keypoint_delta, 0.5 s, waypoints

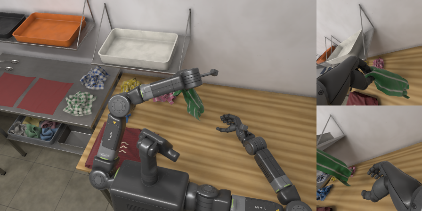R 199 1124 766, -81 43 40, 45 0 90, 51, tips 15 14 124, 21 80 125, 4 80 126, -13 80 122, -28 83 110. L 35 931 850, -3 99 10, 26 11 -96, 3, tips 14 -42 122, 20 -59 125, 5 -60 125, -13 -54 122, -28 -57 109. Base. Camera 1293, -8 78 63, 99 10 0

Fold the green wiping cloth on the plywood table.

R469526503494470519493469507t500504500i500497500m500497500r500497500l500497500 L500500500499500505502501496t503485494i500510497m500505498r500501500 B500500500
